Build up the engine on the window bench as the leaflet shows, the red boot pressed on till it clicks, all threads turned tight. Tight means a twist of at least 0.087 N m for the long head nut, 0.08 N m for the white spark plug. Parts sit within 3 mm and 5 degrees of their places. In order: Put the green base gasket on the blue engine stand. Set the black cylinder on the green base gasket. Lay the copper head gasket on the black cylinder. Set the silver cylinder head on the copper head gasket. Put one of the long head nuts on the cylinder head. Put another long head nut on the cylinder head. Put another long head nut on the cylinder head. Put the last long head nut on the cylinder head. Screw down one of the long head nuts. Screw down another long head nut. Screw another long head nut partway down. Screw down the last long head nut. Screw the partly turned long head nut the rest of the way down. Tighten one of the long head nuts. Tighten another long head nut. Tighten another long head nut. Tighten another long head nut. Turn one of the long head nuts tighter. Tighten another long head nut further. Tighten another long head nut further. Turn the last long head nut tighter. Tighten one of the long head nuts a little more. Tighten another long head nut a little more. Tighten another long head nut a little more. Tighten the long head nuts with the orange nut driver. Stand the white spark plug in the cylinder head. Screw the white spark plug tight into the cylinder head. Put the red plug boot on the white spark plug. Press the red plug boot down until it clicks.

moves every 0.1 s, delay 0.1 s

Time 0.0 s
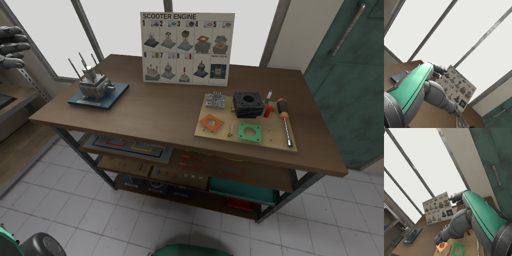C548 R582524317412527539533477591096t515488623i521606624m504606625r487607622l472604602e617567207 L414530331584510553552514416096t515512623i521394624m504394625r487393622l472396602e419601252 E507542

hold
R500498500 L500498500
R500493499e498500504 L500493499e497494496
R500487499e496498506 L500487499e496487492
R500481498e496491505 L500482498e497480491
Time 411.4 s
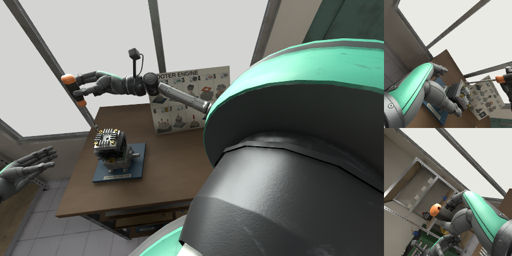C547 R412570351428500431431498572026t515524624i524565625m507566626r490543556l478542551e539584331 L387608318574512566565465433096t515512623i521394624m504394625r487393622l472396602e422591205 E446548

R500498500499500497500
R500498500499500496500
R499499500499500496500
R499499500498500496500
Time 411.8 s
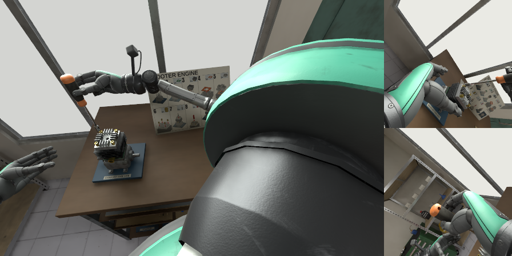C547 R412570351428503431431502572026t515524624i524565625m507566626r490543556l478542551e541581334 L387608318574512566565465433096t515512623i521394624m504394625r487393622l472396602e422591205 E446548

hold
hold
hold
R500500500
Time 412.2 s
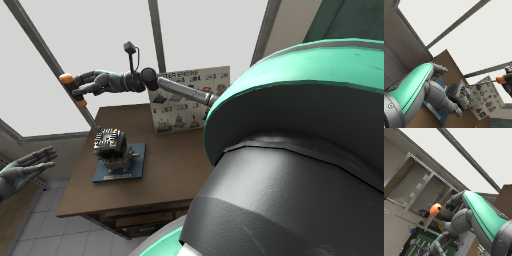C547 R412570351428505431431506572026t515524624i524565625m507566626r490543556l478542551e541578336 L387608318574512566565465433096t515512623i521394624m504394625r487393622l472396602e422591205 E446548

Rt506532489m498487494
R500500501
R500501501
hold
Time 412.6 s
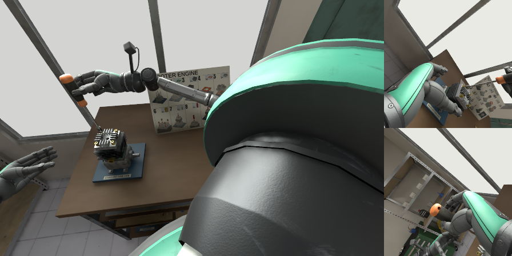C547 R412570351428505431431506572026t515524624i524565625m506565625r490543556l478542551e541578336 L387608318574512566565465433096t515512623i521394624m504394625r487393622l472396602e422591205 E446548

hold
hold
R500499500501500502500
R501499499502500503500
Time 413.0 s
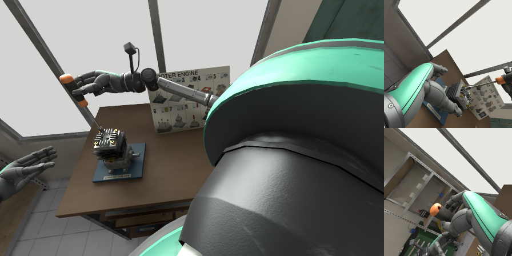C547 R412570352428505431431506572026t516524624i524565625m506565625r490543556l478542551e541579336 L387608318574512566565465433096t515512623i521394624m504394625r487393622l472396602e422591205 E446548

R501499499503500504500
R501499499503500504500
hold
hold
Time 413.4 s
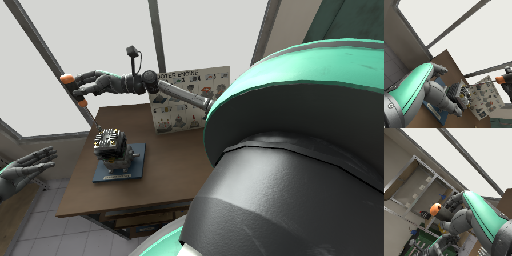C547 R412570351428503431431499572026t516524624i524565625m506565625r490543556l478542551e540582333 L387608318574512566565465433096t515512623i521394624m504394625r487393622l472396602e422591205 E446548

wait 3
R500499499
hold
R500499499t503532489m500489496
hold
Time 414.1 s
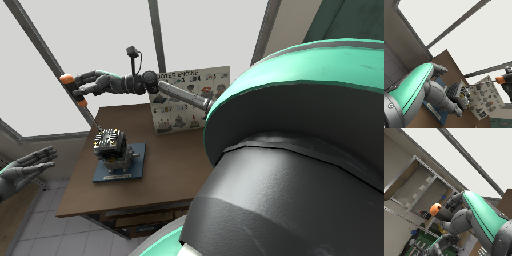C547 R412570351428503431431499572026t516524624i524565625m506565625r490543556l478542551e540582333 L387608318574512566565465433096t515512623i521394624m504394625r487393622l472396602e422591205 E446548

hold
hold
R499500500
hold
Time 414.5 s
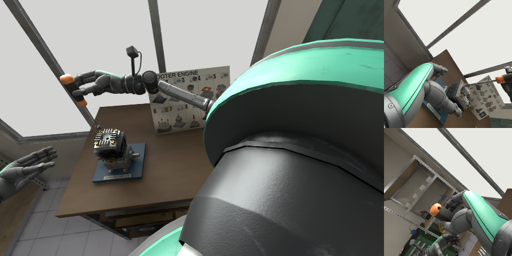C547 R412570351428503431431499572026t515524624i524565625m506565625r490543556l478542551e540582333 L387608318574512566565465433096t515512623i521394624m504394625r487393622l472396602e422591205 E446548

R499500499
hold
hold
hold
